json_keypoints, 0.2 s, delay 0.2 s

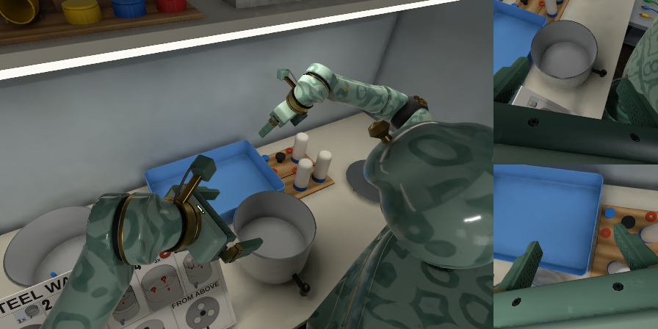R 563 -250 280, 53 4 -85, 11 -99 2, 89. L 346 104 372, 3 -76 -65, -99 7 -12, 110. Base. Camera 124 300 784, 51 -51 -69, -69 -72 3
{"right": {"points": [499.4, -254.9, 381.4, 557.1, -196.3, 278.5, 568.5, -304.5, 280.8]}, "left": {"points": [342.1, 194.7, 450.6, 281.2, 108.2, 364.4, 410.0, 99.7, 379.9]}, "base": [0.0, 0.0, 0.000]}

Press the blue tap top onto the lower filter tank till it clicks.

{"right": {"points": [566.4, -314.1, 322.7, 595.5, -260.1, 211.7, 630.2, -334.2, 215.0]}, "left": {"points": [341.8, 195.3, 450.6, 280.9, 108.8, 364.4, 409.6, 100.3, 380.0]}, "base": [0.0, 0.2, 0.000]}
